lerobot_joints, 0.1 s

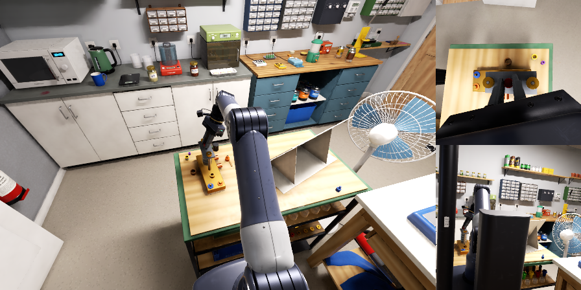R joints 7 63 39 25 91 62, 656 25 176, -15 45 -88, 95 32 0, 19. Torso joints 578. Base. Camera 22 132 759, 71 -19 -68, -25 -97 0
{"j1.pos": 6.8, "j2.pos": 63.2, "j3.pos": 39.0, "j4.pos": 25.2, "j5.pos": 90.8, "j6.pos": 62.2, "grip.pos": 17, "t1.pos": 577.8, "forward.pos": 0.0, "left.pos": 0.0, "turn_left.pos": 0.0}

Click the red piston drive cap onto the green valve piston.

{"j1.pos": 6.8, "j2.pos": 63.4, "j3.pos": 39.3, "j4.pos": 25.2, "j5.pos": 90.3, "j6.pos": 62.0, "grip.pos": 0, "t1.pos": 577.8, "forward.pos": 0.1, "left.pos": -0.1, "turn_left.pos": 0.0}
